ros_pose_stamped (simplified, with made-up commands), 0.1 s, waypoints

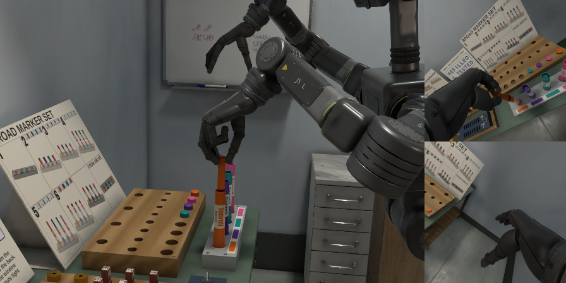R 459 -269 292, 0 0 -100, 100 0 0, 96, tips 15 -12 123, 21 106 124, 4 106 125, -13 107 122, -28 104 102. L 447 261 182, 0 0 -100, -100 6 0, 8, tips 15 -35 125, 24 -57 125, 6 -58 125, -10 -42 58, -21 -41 53. Base. Camera 393 1323 481, 7 -97 -24, -100 -8 3
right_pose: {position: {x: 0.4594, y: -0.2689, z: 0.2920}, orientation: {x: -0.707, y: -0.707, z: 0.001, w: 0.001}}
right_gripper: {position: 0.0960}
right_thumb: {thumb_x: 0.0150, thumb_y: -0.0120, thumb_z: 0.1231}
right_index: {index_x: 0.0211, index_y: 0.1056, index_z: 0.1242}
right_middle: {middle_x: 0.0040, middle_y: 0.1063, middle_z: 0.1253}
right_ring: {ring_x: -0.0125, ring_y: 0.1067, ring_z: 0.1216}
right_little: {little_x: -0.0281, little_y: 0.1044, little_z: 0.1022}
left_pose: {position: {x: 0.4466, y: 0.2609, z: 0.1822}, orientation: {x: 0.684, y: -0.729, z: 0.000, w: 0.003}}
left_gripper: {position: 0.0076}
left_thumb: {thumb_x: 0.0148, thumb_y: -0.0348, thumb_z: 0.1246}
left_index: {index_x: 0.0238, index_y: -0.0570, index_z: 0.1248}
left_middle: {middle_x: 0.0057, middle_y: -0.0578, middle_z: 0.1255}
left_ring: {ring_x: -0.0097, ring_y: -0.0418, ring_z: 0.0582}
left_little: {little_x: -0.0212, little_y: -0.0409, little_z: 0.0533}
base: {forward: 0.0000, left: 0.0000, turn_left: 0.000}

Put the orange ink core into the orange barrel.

right_pose: {position: {x: 0.4594, y: -0.2693, z: 0.2919}, orientation: {x: -0.707, y: -0.707, z: 0.001, w: 0.000}}
left_pose: {position: {x: 0.4483, y: 0.2581, z: 0.1824}, orientation: {x: 0.685, y: -0.729, z: -0.008, w: -0.004}}
left_gripper: {position: 0.0000}
left_thumb: {thumb_x: 0.0149, thumb_y: -0.0403, thumb_z: 0.1224}
left_index: {index_x: 0.0228, index_y: -0.0548, index_z: 0.1243}
left_middle: {middle_x: 0.0056, middle_y: -0.0542, middle_z: 0.1239}
left_ring: {ring_x: -0.0099, ring_y: -0.0425, ring_z: 0.0571}
left_little: {little_x: -0.0213, little_y: -0.0409, little_z: 0.0530}
base: {forward: -0.0001, left: -0.0001, turn_left: 0.000}
